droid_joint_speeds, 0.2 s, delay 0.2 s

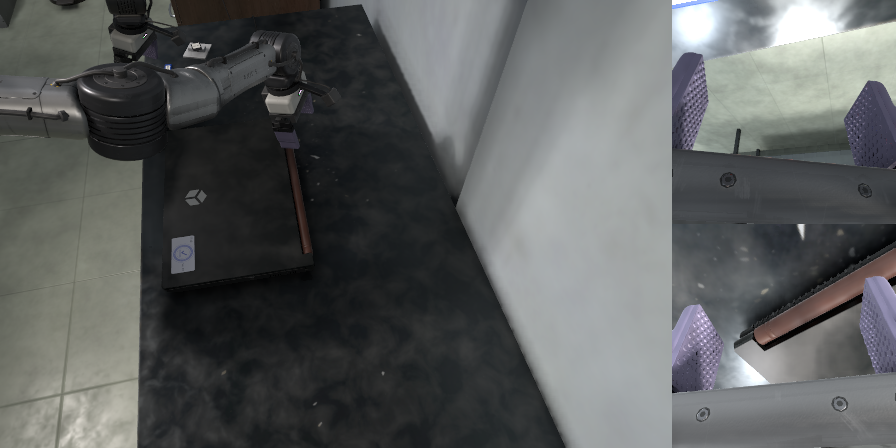R joints 79 3 -103 60 78 -69 -98, 623 27 69, 16 -2 -99, -33 -94 -4, 94. L joints 63 64 -99 139 66 -82 60, 264 258 68, -17 3 -98, -30 -95 2, 94. Torso joints 305. Base. Camera 639 -714 755, 5 57 -82, 100 -9 0

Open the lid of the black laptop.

[-0.08, 0.82, 0.11, 0.78, 0.13, 0.09, 0.64, 0.00, 0.03, -0.19, 0.04, -0.15, -0.15, 0.33, -0.80, 0.00, 0.001, 0.000, 0.000, 0.00]
